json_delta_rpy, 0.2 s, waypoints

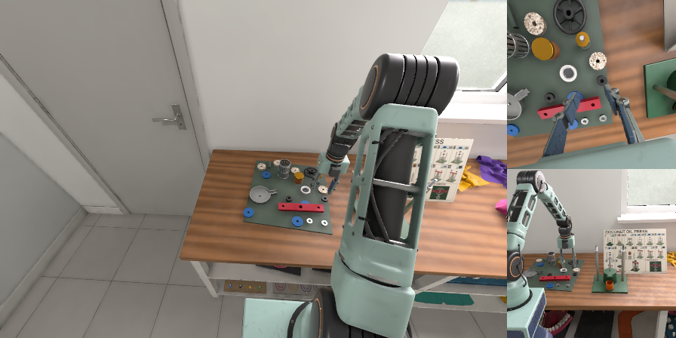R 534 -124 95, -1 0 -100, -1 -100 0, 58. Base. Camera 1 140 737, 70 4 -71, 6 -100 0

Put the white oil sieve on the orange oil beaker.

{"arm": {"position": {"x": 33.8, "y": 32.8, "z": -12.0}, "rotation": {"roll": 0.2, "pitch": -0.4, "yaw": 0.1}}, "base": {"forward": -0.1, "left": -0.1, "turn_left": 0.0}}
